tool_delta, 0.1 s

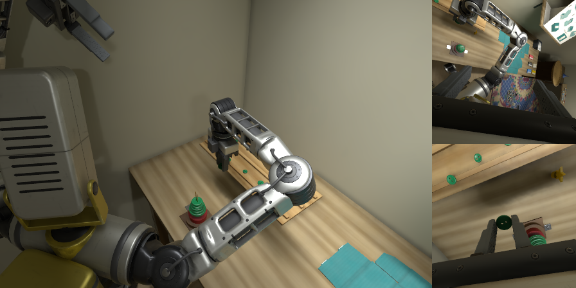R 21 619 634, 0 100 1, 47 0 -88, 27. L -203 173 486, 68 70 -20, 42 -59 -69, 110. Base. Camera 754, 0 64 77, 100 0 0

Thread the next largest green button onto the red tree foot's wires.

R458523480499499504494 L500500500
